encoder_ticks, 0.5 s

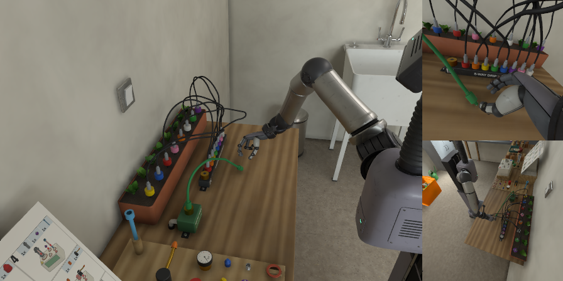R joints 135 30 -38 102 -83 51 87, 467 -382 56, 25 56 -79, 92 -39 1, 28, tips 13 19 104, 20 60 105, 5 60 105, -8 34 55. Torso joints 731. Base. Camera 327 625 808, 22 -80 -56, -97 -23 -5
3588,2388,1618,3213,1108,2633,3043,28,13,19,104,20,60,105,5,60,105,-8,34,55,731,0,0,2048

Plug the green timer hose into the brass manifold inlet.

3558,2380,1684,3234,1179,2602,2993,28,13,19,104,19,60,105,5,60,105,-8,34,55,731,0,0,2048
